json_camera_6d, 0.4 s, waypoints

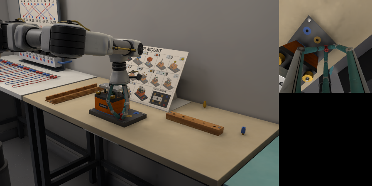R -77 100 1321, 3 97 25, -47 23 -85, 9, tips 0 -9 197, 12 8 198, -8 6 198. Base. Camera 532, -1 -95 -31
{"arm": {"position": [-0.077, 0.100, 1.321], "rotation": [0.880, 0.095, -0.465, -0.474, 0.233, -0.849], "gripper": 0.009, "thumb": [0.000, -0.009, 0.197], "index": [0.012, 0.008, 0.198], "middle": [-0.008, 0.006, 0.198]}, "base": [0.000, 0.000, 0.000]}

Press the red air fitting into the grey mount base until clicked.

{"arm": {"position": [-0.077, 0.095, 1.318], "rotation": [0.881, 0.099, -0.463, -0.473, 0.229, -0.851], "gripper": 0.011, "thumb": [0.000, 0.007, 0.192], "index": [-0.012, -0.008, 0.188], "middle": [0.014, -0.008, 0.188]}, "base": [0.000, 0.000, 0.000]}
